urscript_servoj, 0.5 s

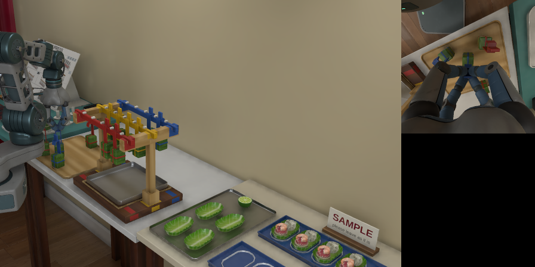R joints -35 -22 -22 141 0 62 10, 307 266 143, 0 0 -100, 69 73 0, 10, tips 0 -15 156, 14 0 156, 0 14 156, -14 0 156. Torso joints 541. Base. Camera 235 -1571 879, 31 87 -39, 95 -32 3
servoj([-0.6147, -0.3802, -0.3880, 2.4537, 0.0027, 1.0754, 0.1783])
rq_move(239)
set_thumb([0.000, -0.015, 0.156])
set_index([0.014, 0.000, 0.156])
set_middle([0.000, 0.014, 0.156])
set_ring([-0.014, 0.000, 0.156])
set_torso([0.541])
set_base([0.000, 0.000, 0.0000])

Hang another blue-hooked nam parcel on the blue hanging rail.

servoj([-0.6214, -0.3169, -0.5938, 2.1556, -0.0805, 1.4881, 0.6005])
rq_move(255)
set_thumb([0.000, -0.010, 0.153])
set_index([0.005, 0.000, 0.151])
set_middle([0.000, 0.005, 0.151])
set_ring([-0.005, 0.000, 0.151])
set_base([0.000, 0.000, 0.0002])
